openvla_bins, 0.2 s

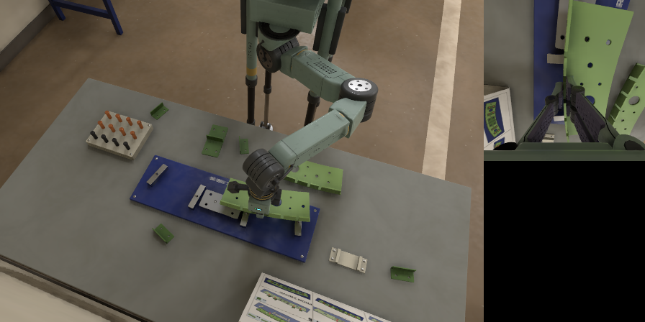R 52 140 934, 2 50 87, 22 -85 48, 4. Base. Camera 1823, -3 -50 -87

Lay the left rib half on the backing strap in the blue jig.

127 131 127 129 129 128 0 128 128 128
